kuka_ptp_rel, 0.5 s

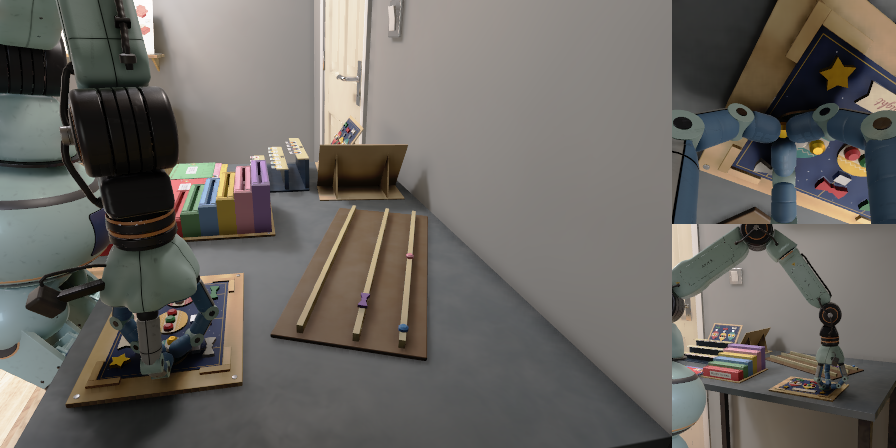R joints 59 43 97 13 35 -160, 242 -459 11, 0 0 -100, -2 100 0, 6, tips 0 -12 132, 9 5 132, -10 5 132. Torso joints 257. Base. Camera 349 -848 336, 18 90 -40, 98 -19 2

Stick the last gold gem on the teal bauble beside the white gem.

PTP_REL {A1 0.00, A2 -0.16, A3 0.14, A4 0.00, A5 0.00, A6 0.00}
GRIP(12.9)
SET_thumb({thumb_x 0.0, thumb_y -9.8, thumb_z 3.9})
SET_index({index_x 9.6, index_y 5.8, index_z 3.9})
SET_middle({middle_x -10.0, middle_y 6.8, middle_z 4.9})
